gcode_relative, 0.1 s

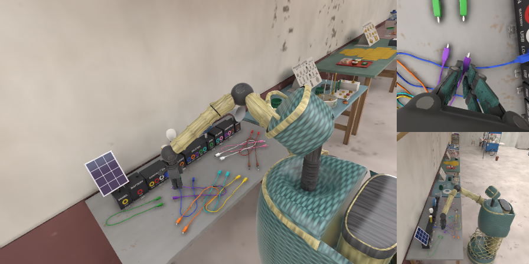R 717 95 54, 0 -1 -100, 78 -62 1, 12. Base. Camera -153 532 976, 68 -51 -52, -66 -74 -14

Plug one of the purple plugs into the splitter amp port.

G91 G1 X0.5 Y-5.9 Z8.8 A0.0 B0.0 C-1.0 S0.0
